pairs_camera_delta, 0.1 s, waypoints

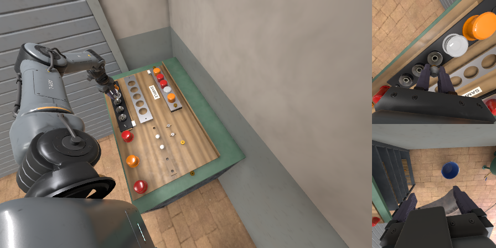R 358 473 383, 0 48 87, 57 72 -40, 94. L -474 -186 922, 0 48 88, 40 -80 44, 23. Base. Head 55 61. Camera 830, 0 -48 -87

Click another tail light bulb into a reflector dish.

L: position x=-2 y=-2 z=+1 rotation rx=-0.1 ry=-0.2 rz=+0.4 grip=-23 | base forward=+0 left=+0 turn_left=+0.1 | head pan=-0.6 tilt=+0.0
